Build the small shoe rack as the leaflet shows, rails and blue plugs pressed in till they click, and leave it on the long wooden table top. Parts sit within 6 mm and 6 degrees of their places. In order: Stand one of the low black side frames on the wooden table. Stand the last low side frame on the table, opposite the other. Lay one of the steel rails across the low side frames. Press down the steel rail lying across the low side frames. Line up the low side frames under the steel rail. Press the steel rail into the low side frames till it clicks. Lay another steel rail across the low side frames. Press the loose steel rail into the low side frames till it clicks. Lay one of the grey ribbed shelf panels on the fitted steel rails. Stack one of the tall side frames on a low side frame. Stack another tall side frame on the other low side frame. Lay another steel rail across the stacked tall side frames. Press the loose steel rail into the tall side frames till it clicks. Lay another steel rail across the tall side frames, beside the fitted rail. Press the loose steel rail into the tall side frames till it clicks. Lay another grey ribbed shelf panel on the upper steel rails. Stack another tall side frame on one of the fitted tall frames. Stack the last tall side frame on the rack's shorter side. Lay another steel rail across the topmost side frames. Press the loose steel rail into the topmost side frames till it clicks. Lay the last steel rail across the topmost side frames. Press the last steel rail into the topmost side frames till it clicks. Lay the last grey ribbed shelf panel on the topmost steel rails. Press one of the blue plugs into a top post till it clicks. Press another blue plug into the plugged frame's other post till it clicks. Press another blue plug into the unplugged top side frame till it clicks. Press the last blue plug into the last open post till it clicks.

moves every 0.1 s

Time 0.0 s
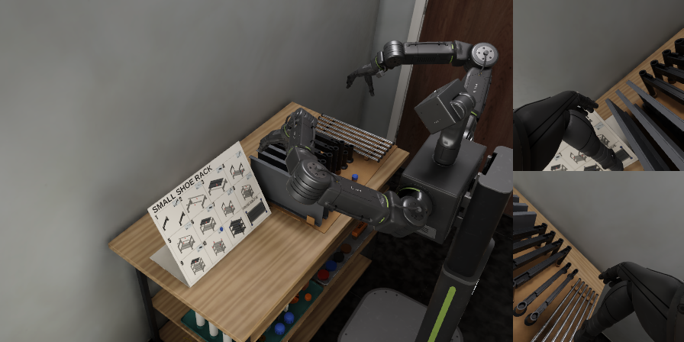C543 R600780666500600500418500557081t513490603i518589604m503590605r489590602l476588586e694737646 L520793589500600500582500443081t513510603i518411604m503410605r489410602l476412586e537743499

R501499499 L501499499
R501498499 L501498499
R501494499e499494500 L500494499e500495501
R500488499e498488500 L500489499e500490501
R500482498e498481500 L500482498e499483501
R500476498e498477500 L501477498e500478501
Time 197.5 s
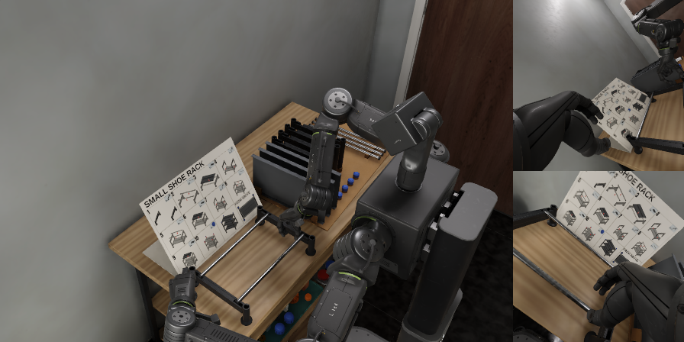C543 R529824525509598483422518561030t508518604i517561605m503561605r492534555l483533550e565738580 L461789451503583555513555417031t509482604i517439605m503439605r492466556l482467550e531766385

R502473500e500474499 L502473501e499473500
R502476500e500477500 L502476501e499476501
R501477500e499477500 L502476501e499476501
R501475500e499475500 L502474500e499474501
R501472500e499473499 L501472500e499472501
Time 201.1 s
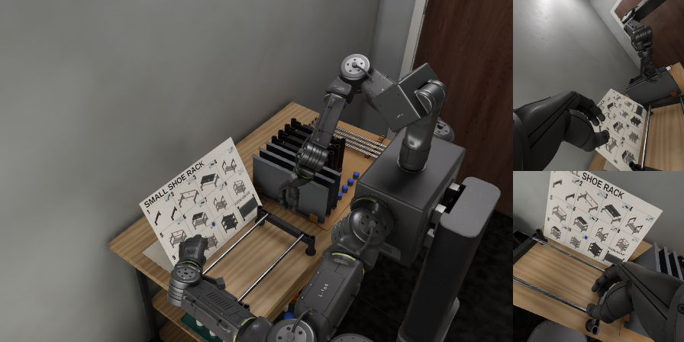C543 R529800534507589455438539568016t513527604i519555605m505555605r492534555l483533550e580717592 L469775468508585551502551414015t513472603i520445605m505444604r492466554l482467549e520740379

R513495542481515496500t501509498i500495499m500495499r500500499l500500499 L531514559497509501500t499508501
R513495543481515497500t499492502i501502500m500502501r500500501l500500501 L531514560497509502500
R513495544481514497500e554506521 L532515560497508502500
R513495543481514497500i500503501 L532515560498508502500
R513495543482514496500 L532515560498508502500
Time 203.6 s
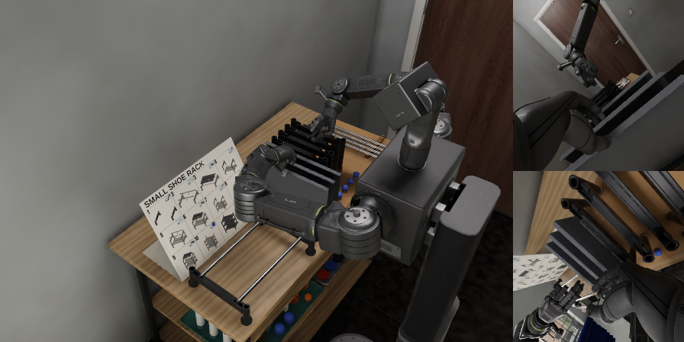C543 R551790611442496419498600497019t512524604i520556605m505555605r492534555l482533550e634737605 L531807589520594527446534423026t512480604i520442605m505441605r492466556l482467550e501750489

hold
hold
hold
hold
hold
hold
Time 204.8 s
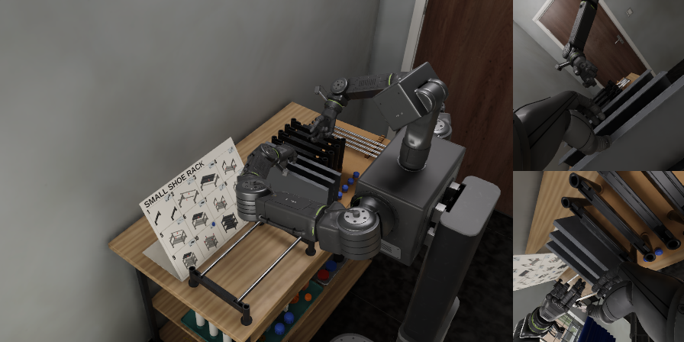C543 R551790611442496419498600497019t512524604i520556605m505555605r492534555l482533550e634737605 L531807589520594528446534423026t512480604i520442605m505441605r492466556l482467550e502751490

L499515496
L499520496
L499518497
L500515498
L500513498
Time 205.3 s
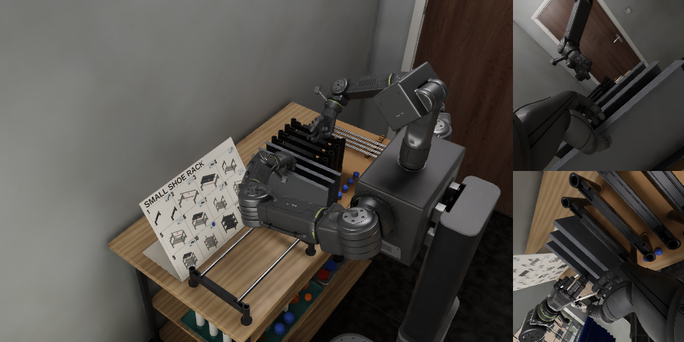C543 R551790611442496419498600497019t512524604i520556605m505555605r492534555l482533550e634737605 L530814589520594528446534423026t512480604i520442605m505441605r492466556l482467550e503756490

L501512498
L501509498
L502506501
L504502503
hold
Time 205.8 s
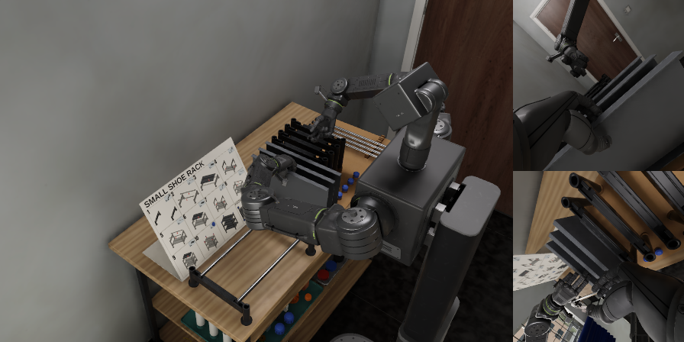C543 R551790610442496419498600497019t512524604i520556605m505555605r492534555l482533550e634737605 L531818590520594528446534423026t512480604i520442605m505441605r492466556l482467550e506759491

L503499501
hold
hold
hold
Lt501488500i498508500m498511500
Lt502484499
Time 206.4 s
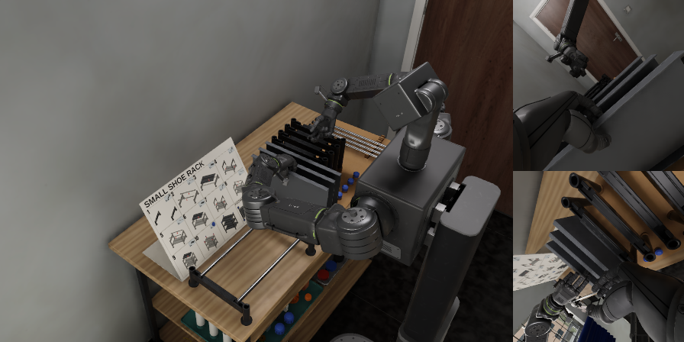C543 R551790611442496419498600497019t512524604i520556605m505555605r492534555l482533550e634737605 L532818590520594528446534423017t513475605i519445606m504446606r492466556l482467550e506759491

Li498509500m499510499
Li499507499
Li499505500m500502500
Lt500496500m500503500
Lt499494499i500505500m500504500
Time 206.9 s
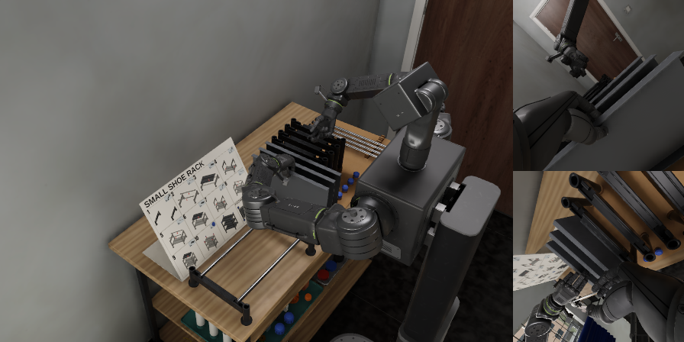C543 R551790611442496419498600497019t512524604i520556605m505555605r492534555l482533550e634737605 L532818590520594528446534423001t514466604i517452606m503452606r492466556l482467550e506759491

Lt499493498i500506499m500505499
Lt499492497i500508497m500505498
Lt499490496i500509497m500505497
L500499499t499489495m500505496
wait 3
L500494498
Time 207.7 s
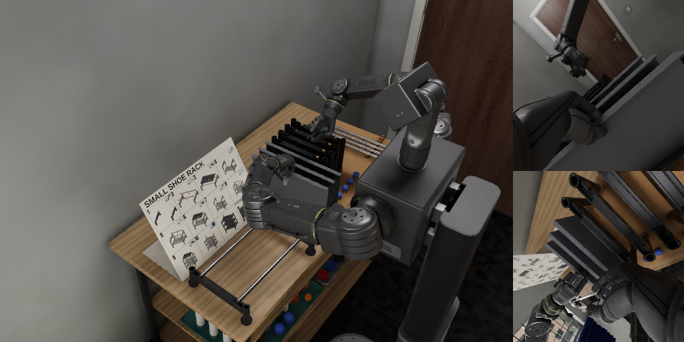C543 R551790611442496419498600497019t512524604i520556605m505555605r492534555l482533550e634737605 L531818590520594528446534423000t513466604i519454606m503454605r492466556l482467550e506759492

L500489498e497491501
L500481498e494486500
L501475498e492480500
L501468497
L502463497
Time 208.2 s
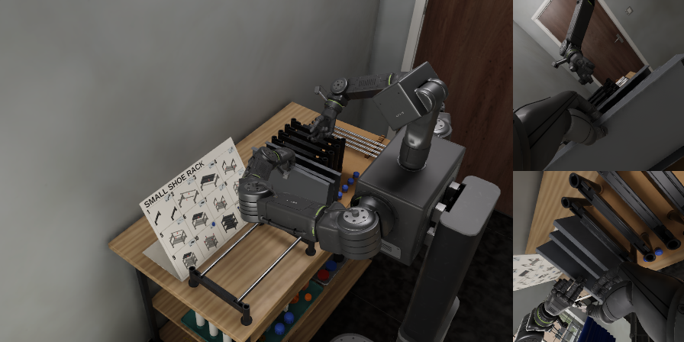C543 R551790611442496419498600497019t512524604i520556605m505555605r492534555l482533550e634737605 L531809590519594528446534423000t513466604i519454606m503454605r492466556l482467550e503753491

L504455496
R500499497 L506448495
R496499491 L508441493e489456497
R491499484 L508439493e491451495
R488499478e495497501 L508440493
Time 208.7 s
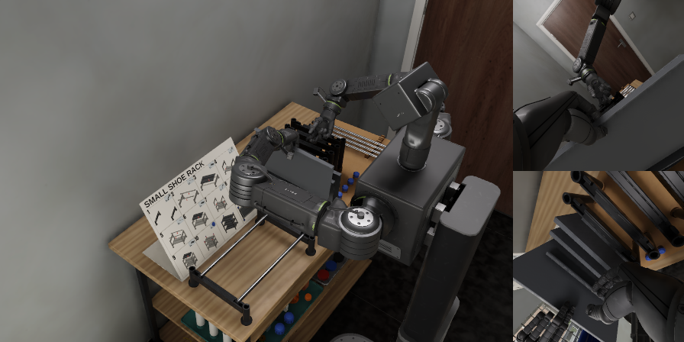C543 R549790608442496419498600497019t512524604i520556605m505555605r492534555l482533550e634737605 L534787588519594528446534423000t513466604i519454606m503453605r492466556l482467550e498736489

R486499477e497499500 L508444493
R486498477e496500500 L505455495
R487500478e496505500 L503468496
R491499484 L501482498
R495500491 L501492498
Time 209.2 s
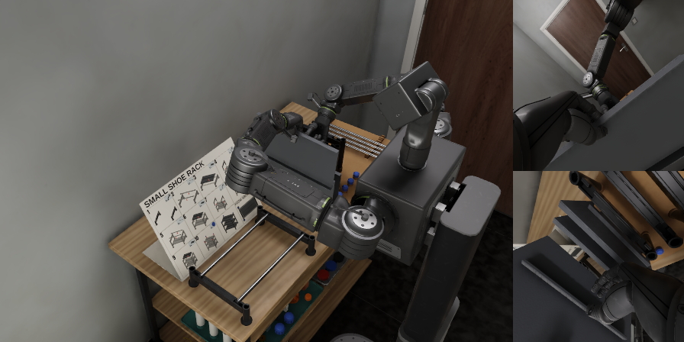C543 R543790600442496418498600497019t512524604i520556605m505555605r492534555l482533550e633737605 L535772587519594528446534423000t513466604i519454606m503453605r492466556l482467550e497722487

hold
hold
hold
R495497491502502502500
R489497484504503503500
R487497481
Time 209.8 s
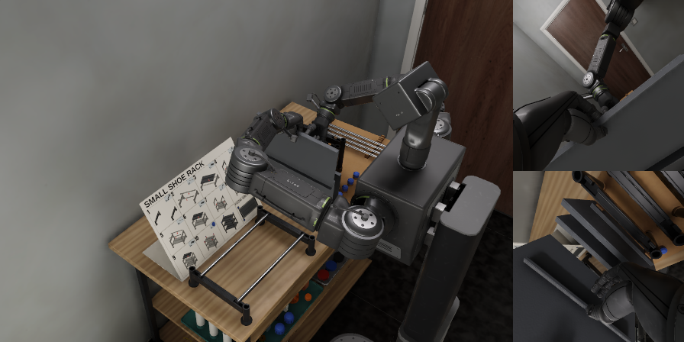C543 R542789598441497419497600499019t512524604i520556605m505555605r492534555l482533550e634737605 L536772587520594528446534423000t513466604i519454606m503453605r492466556l482467550e497722487

R489498483
R492498487
R493498489
R494499490
R495499490
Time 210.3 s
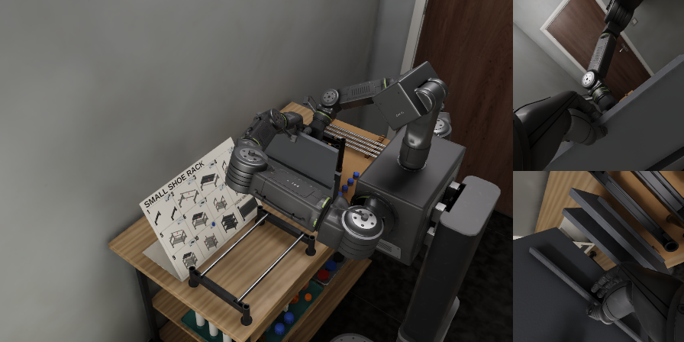C543 R537789593440498420496600500019t512524604i520556605m505555605r492534555l482533550e633737606 L536772587520594528446534423000t513466604i519454606m503453605r492466556l482467550e497722487

hold
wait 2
Ri500499500
L500498498501500500500
R500499498
L500499498
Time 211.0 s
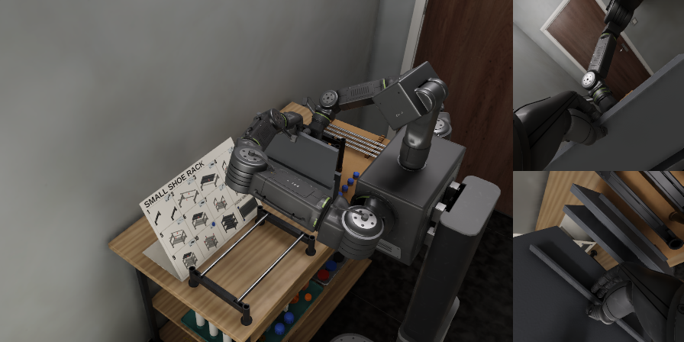C543 R537789591440498420496600500019t512524604i520555605m505555605r492534555l482533550e632737606 L535771587520594528446534423000t513466604i519454606m503454605r492466556l482467550e497722487

L501499498
Rt500502500i500497500m500498500
Rt500504500i500495500m500496500
Rt500504500i500494500m500496500
Rt500504500i500494500m500496500
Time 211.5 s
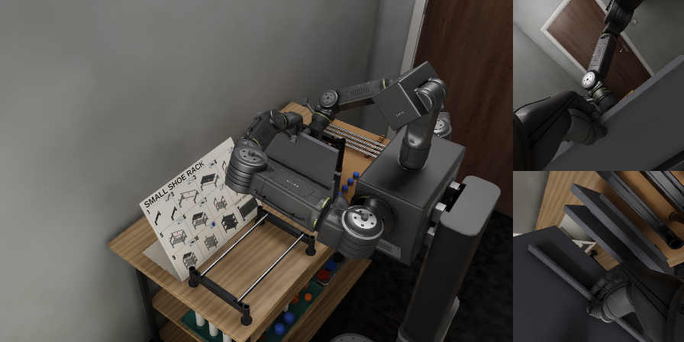C543 R537789591440498420496600500012t513527604i520551606m505552605r492534555l482533550e632737606 L536772587520594528446534423000t513466604i519454606m503454605r492466556l482467550e497722487

Rt500504500i500494500m500496500
Rt500504500i500494499m500496500
Rt500504500i500499499m500495500
Rt500504500m500495500
Rt500500499i500498500m500499500
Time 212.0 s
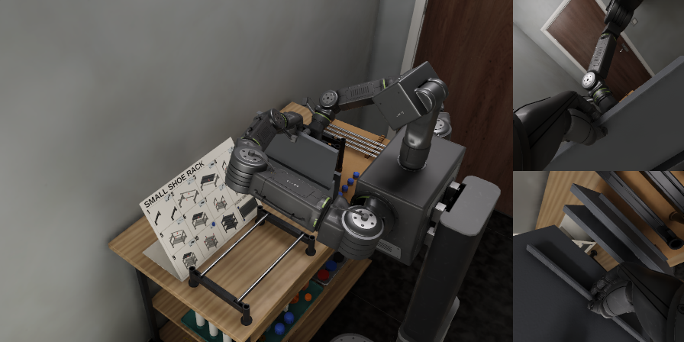C543 R537789591440498420496600500004t513531605i520547605m505547606r492534555l482533550e632737606 L535771587520594528446534423000t513466604i519455606m503454605r492466556l482467550e497722487

Rt502516494i498489497m499493496r500500499l500500499
Rt504531483i496481492m499485491r500500497l500500498
Rt507540473i494476487m498480486
Rl501500498
Ri495476486m500480487r500500498l501500498
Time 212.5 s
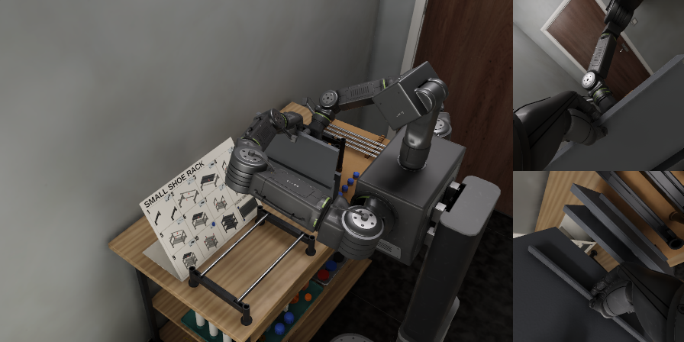C543 R537789591440498420496600500000t512533604i519545606m505546604r492534553l482533548e632737606 L536771587520594528446534423000t513466604i519454606m503454605r492466556l482467550e497722487

Rr500500498
Rr500500498l500500498
hold
Rm498481487r500500498l500500498
hold
Lt497514500i501491501m500490500
Ri494477487r499501498l500501499 Lt495527501i500491501m500491499
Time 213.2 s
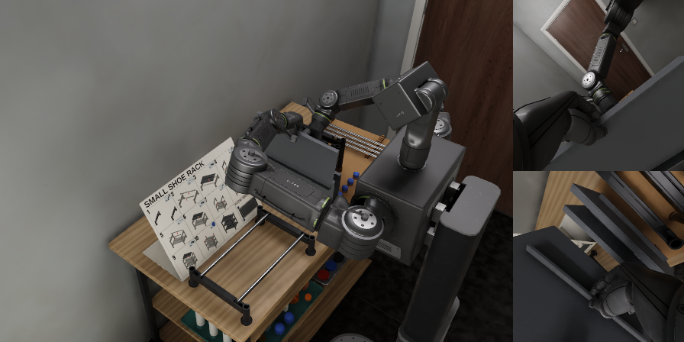C543 R537789591440498420496600500000t513533604i520545606m505546604r492534549l482533544e632737606 L536771587520594528446534423001t512466604i519454606m503453604r492466556l482467550e497722487

Lt495531500m501491499
Lt496522499i500491500m500491500
Li499495499m500495501
Lt499502500
Rt506538474r500501499l500501499 Lt500499500i499499499m500500501
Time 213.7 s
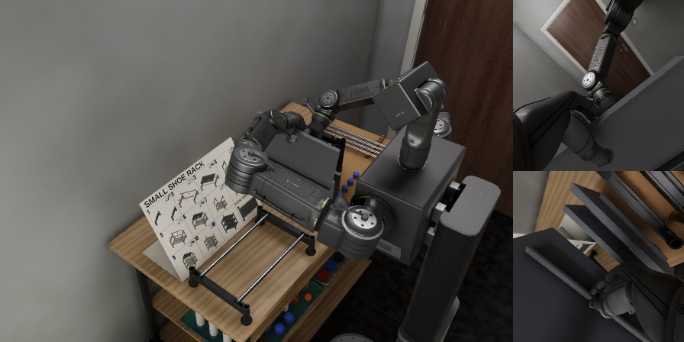C543 R537789591440498420496600500000t513533604i520545606m505546604r491535548l482534544e632737606 L536771587520594528446534423043t507496603i519442606m503440605r492466556l482467550e497722487

hold
hold
hold
L502491499
L504481500e502494501
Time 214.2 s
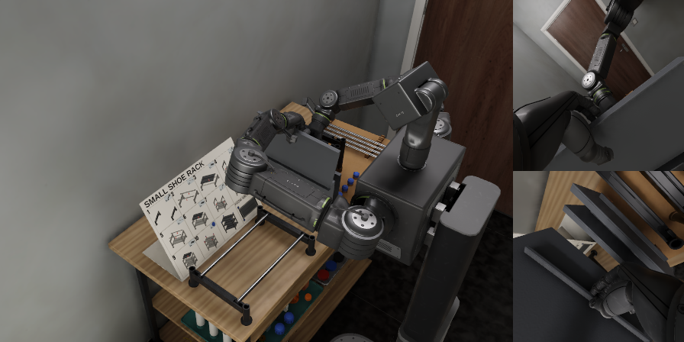C543 R537789591440498420496600500000t512533604i520545606m505546605r491536547l482535543e632737606 L536771587520594528446534423041t507495604i518442606m503441605r492466556l482467550e497722487

L506465501e503488501
L505456498
L500462487500498500500
R500496498501500501500 L492476474501496499500
R498483495503499501500 L483493458502494498500
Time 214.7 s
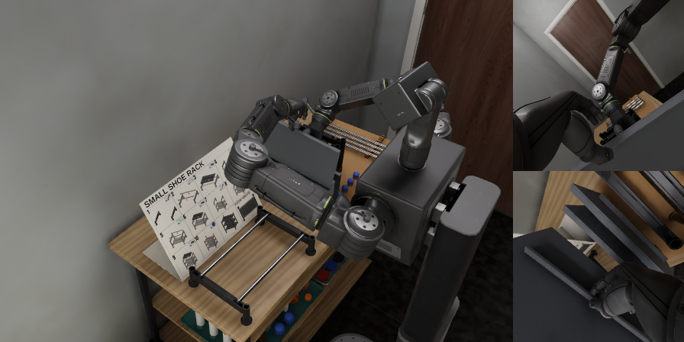C543 R537789591440498420495600500000t512533604i520545606m505546605r491536547l482535543e632737606 L536757585519594529447534422041t507495604i518442606m503441605r492466556l482467550e496714483

R496470491505497501500e501484501 L477504446503493498500
R493466485510494501500e497481501 L474511439503492498500
R490471479513492501500 L473514437503492498500
R488482475517489502500 L473517437502492497500e485502437
R486490472518488502500 L473519438502492497500
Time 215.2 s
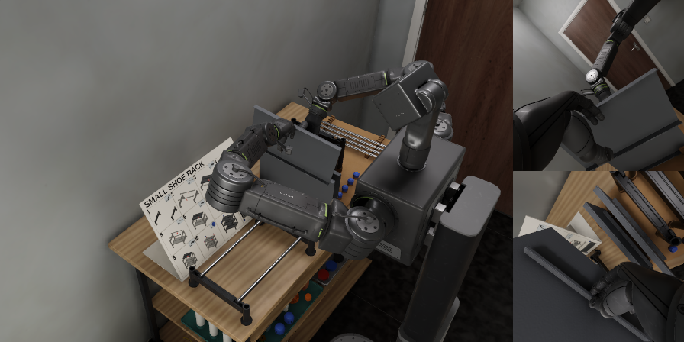C543 R534779585447509416493599514000t512533604i520545606m505546605r491536547l482535543e631731606 L525761562518592536458540419041t507495604i518442606m503441605r492466556l482467550e487711459

R485498471519487502500 L473520439502492498500
R484502470520488502500 L473520439502492498500
R485506470520488502500 L473521438502492498500
R485508469520488503500 L473521438502492498500e506530430
R486511469520487502500e467485497 L473521438502492498500e512534429
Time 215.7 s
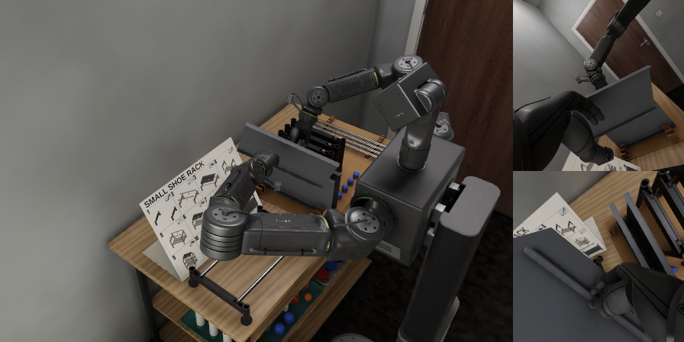C543 R527781573462532413486591540000t512533604i520545606m505546605r491536547l482535543e621726606 L513769537516590541469544416041t507495604i518442606m503441605r492466556l482467550e486718430

R485512469520487502500 L473522439503492499500
R486514470520487502500 L473522439503492499500
R485515470520488502500 L473523439502492499500
R486516470520488503500 L474523439502492499500
R486517469521488503500 L474523440502492499500
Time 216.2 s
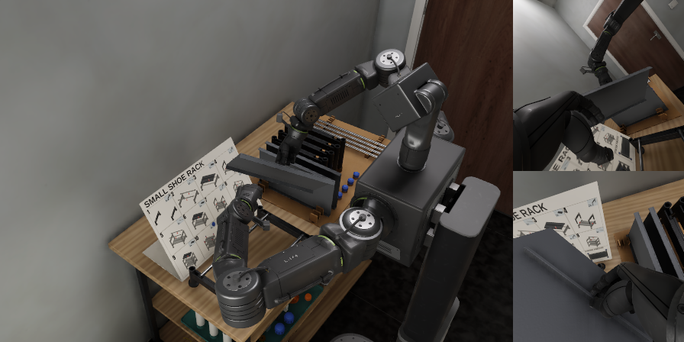C543 R521788561477556421474575561000t512533604i520545606m505546605r491536547l482535543e606720604 L501778512513587547480549415041t507495604i518442606m503441605r492466556l482467550e497733400

R487518469521488503500e453485482 L473523440503491499500
R486518470520488502500 L473522441503492499500
R488516473518489502500 L476520447503492499500
R490515477515490502500 L479517454502494499500
R491513479514491502500 L482515459501494499500e521500484
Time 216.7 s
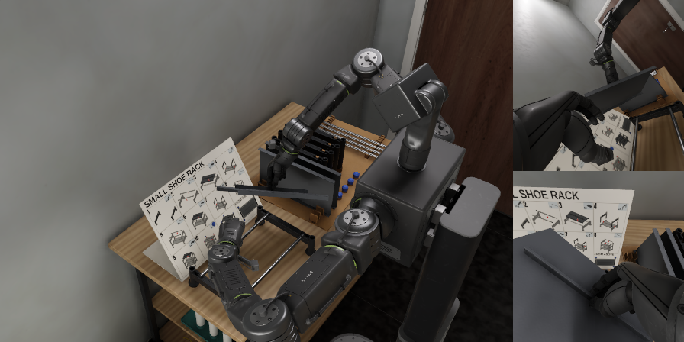C543 R515796549488576436460555573000t512533604i520545606m505546605r491536547l482535543e587716596 L490787488509585553491553416041t507495604i518442606m503441605r492466556l482467550e512734385

R491515478515491502500 L481516456502494500500e526510482
R489518474517490502500i494476486r500501500 L479518450503493500500e531520481
R488520470519488502500 L477521444503492500500e532525483
R486521468520488502500e457512465 L476523442503492499500e529524486
R486522468520487503500e461522467 L475522442503491499500e524524491
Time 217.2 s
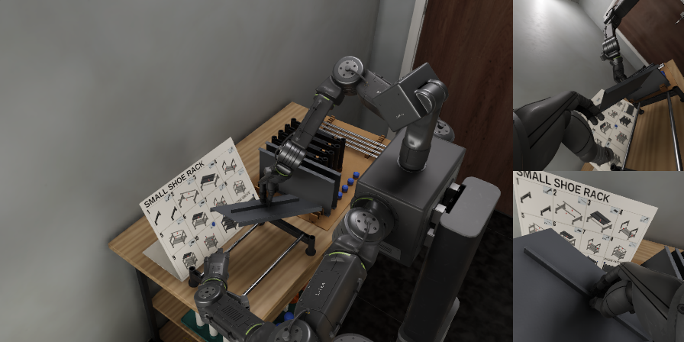C543 R510805539494590456447535577000t512533604i520545606m505546605r491536547l482535543e571717585 L480795467503582557500557418041t507495604i518442606m503441605r492466556l482467550e524741377

R487523469520488503500e466534470 L475521443503492499500e521524494
R488524470520488503500e470540470 L478518450502492500500e517522497
R488525470520488503500e472540466 L483514459502494500500e510515499
R488528469520487503500e474542462 L490509474501496500500
R488530469520487502500e478544461 L496504486500498500500
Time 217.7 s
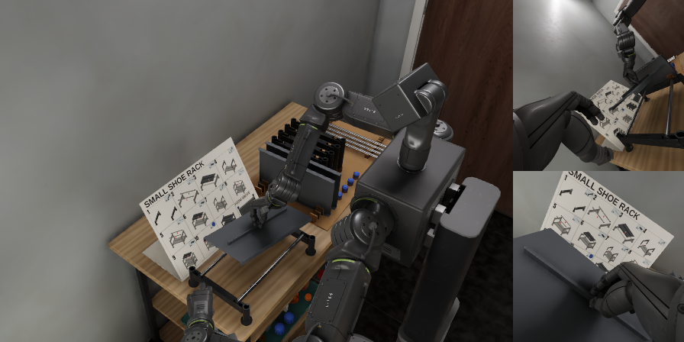C543 R504816527497599483432510573000t512533604i520545606m505546605r491536547l482535543e558732571 L471802448498580560509560421041t507495604i518442606m503441605r492466556l482467550e531749375

R490529474516490502500e485546466
R494526482511493502500e492540475
R498517491506497501500e498527487 L502498501
R501509498503498501500
hold
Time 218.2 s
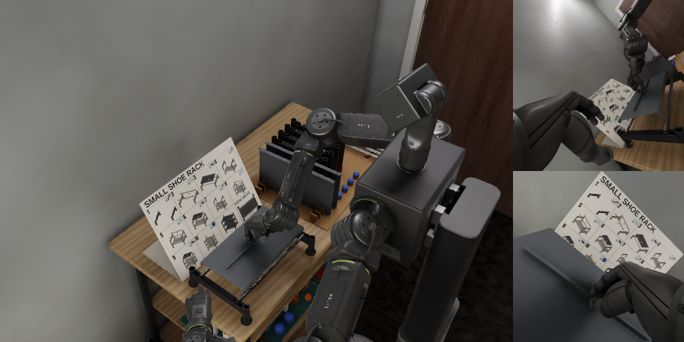C543 R500826519497600499425498566000t512533604i520545606m505546605r491536547l482535543e554746562 L470803446498580560509560420041t507495604i518442606m503441605r492466556l482467550e531749375

hold
hold
hold
hold
R502499501 L502499501
R503499502 L503499502
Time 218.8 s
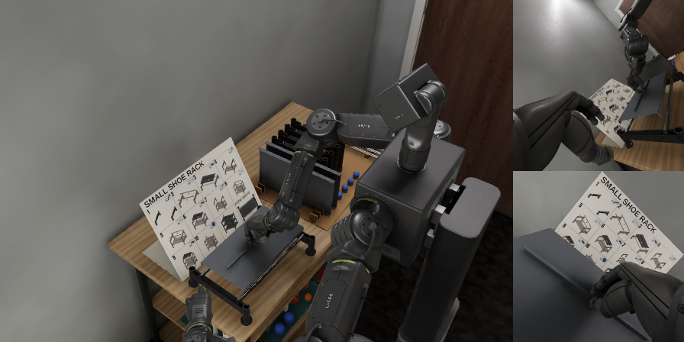C543 R501826520496600499425498566000t512533604i520545606m505546605r491536547l482535543e554746562 L470803446498580560509560420041t507495604i518442606m503441605r492466556l482467550e531749375

hold
R502499502
hold
hold
hold
R501508498502501501500t508537475e500514493
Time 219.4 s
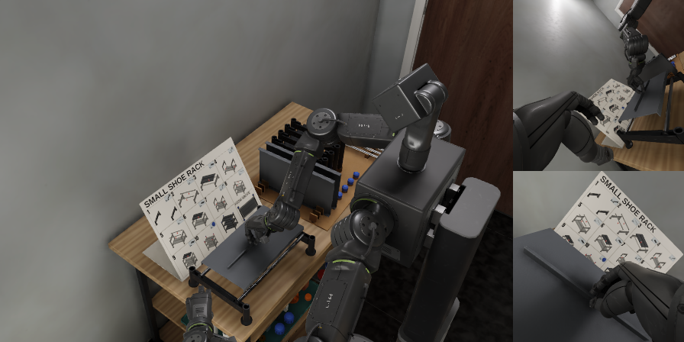C543 R501826520496600499425498566000t512533604i520545606m505546605r491536547l482535543e554746563 L470803447498580560509560420041t507495604i518442606m503441605r492466556l482467550e532749375

R500518497503502502500e502525490
R501521497e504530491
R501517498e505525494
R502511500e506519499
R502509500e505516498
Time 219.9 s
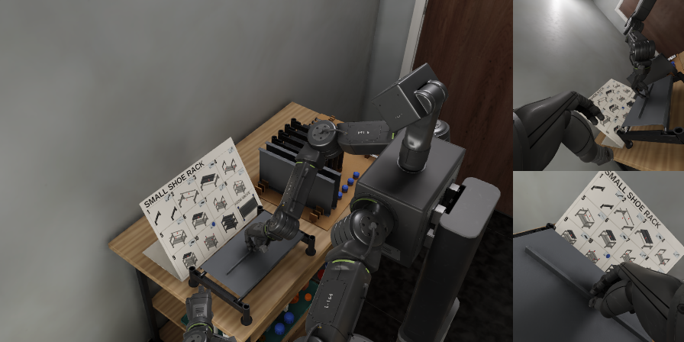C543 R500833519495600502426495567000t513533604i520545606m505546604r491536547l482535543e556756560 L470803447498580560509560420041t507495604i518442606m503441605r492466556l482467550e531749375

R502508501e505514499
R501507500e505513499
R502506500e505513499
R501504500e504511499
Re503508499
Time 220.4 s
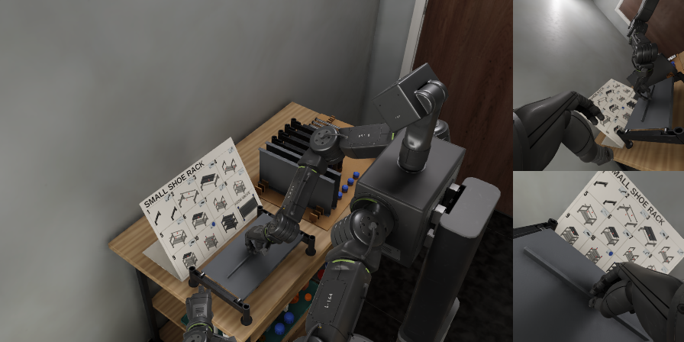C543 R500837519495600502426495567000t513533604i520545606m505546605r491536547l482535543e558761560 L470803447498580560509560420041t507495604i518442606m503441605r492466556l482467550e531749375

R501500501
hold
R502499500500501500500
R502499500
hold
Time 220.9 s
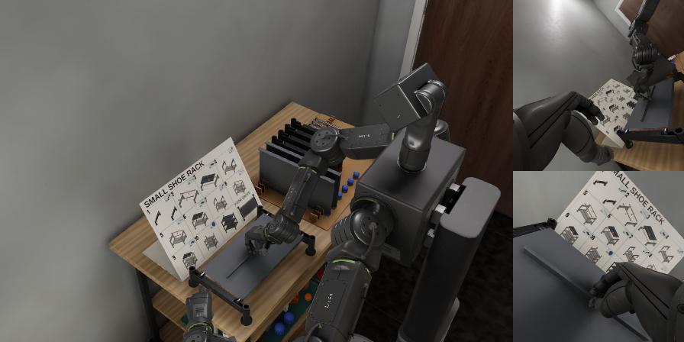C543 R500837519495600502426495567000t513533604i520545606m505546605r491536547l482535543e559762560 L470803447498580560509560420041t507495604i518442606m503441605r492466556l482467550e531749375

hold
Rt503521490i497487494m499489494
Rt501500500i500499500m500499500
Rt500499500i500501500m500501500
Rt500499500i500502500m500502500
Rt500499499i500502499m500502499
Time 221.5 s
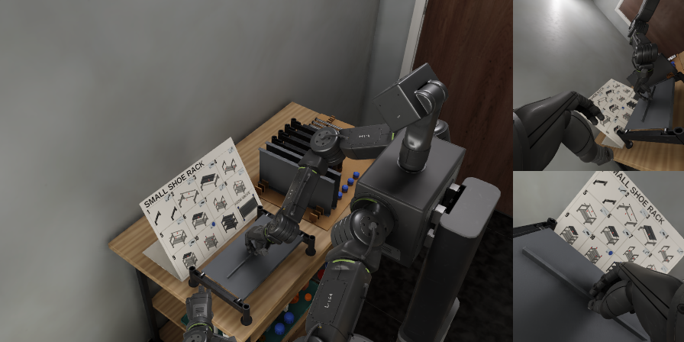C543 R500837519495600502426495567004t512530604i520547606m505548605r491536547l482535543e559762560 L470803447498580560509560420041t507495604i518442606m503441605r492466556l482467550e531749375

Rt500499499i500503499m500502499
Rt500492500i500509500m500508500r500498502l500499503
Rr500499503
Ri500507500r500498506l501498505
Rr500500504l500500503
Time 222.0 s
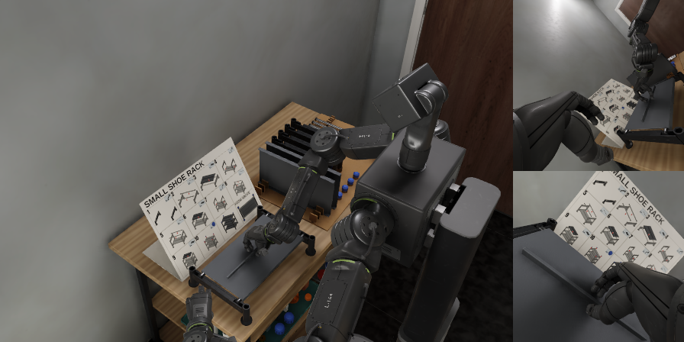C543 R500837519495600502426495567020t512523604i520555605m505556605r492535550l482534546e559762560 L470803447498580560509560420041t507495604i518442606m503441605r492466556l482467550e531749375

Rr500500502
Rm500501500r500500502l500500501
Rl500500501
hold
Rr500500502l500500501
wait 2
R503483506498504500500t500495500i500505500m500505500e493478505 L501486501500500502500e506503498
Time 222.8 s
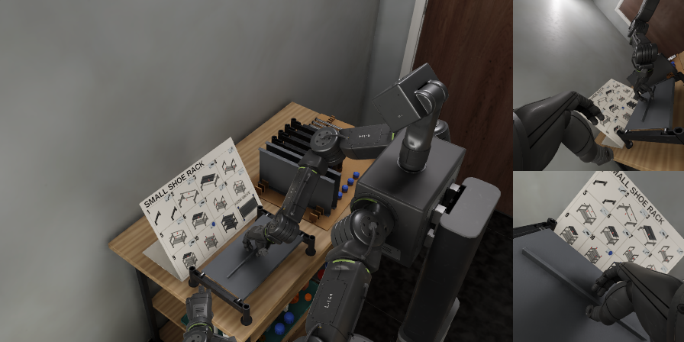C543 R501837519495600502426495568022t512522604i520557605m505557605r492534555l481534549e559762560 L470803447498580560509560420041t507495604i518442606m503441605r492466556l482467550e531749375

R506466513496508500500l501499501e489457512 L500472501500499503500e512502496
R512455525495512500500e492445522 L501461500499499504500
R517454535494513500500e501444530 L501460500499499504500
R522459546494514500500e510443536 L502471500
R525463553494515500500e516441537 L502484501
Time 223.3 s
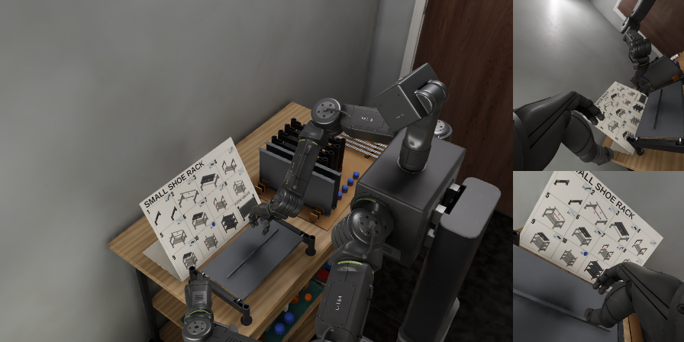C543 R506820532493600495439500579032t512517604i520562605m505562605r492534556l482533550e558742570 L470789447493581559507559420041t507495604i518442606m503441605r492466556l482467550e537748373

R527469559494517500500e525451539
R528474561494517500500e529456536 L501498500
R529478562495518500500e535462537
R531481563496518500500e538469534
R531483564497519499500e541478533
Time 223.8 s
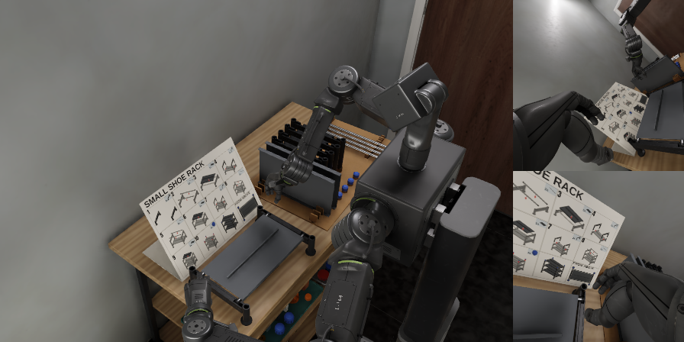C543 R518810557490599489460506592032t512517604i520562605m505562605r492534556l482533550e571724586 L470789447493580559507559420041t507495604i518442606m503441605r492466556l482467550e537748373

R531485564498519499500e545483532
R530486564498519499500e546487529
R531488564499520499500e546491526
R530489564499520500500e543492521
R531490564500520500500
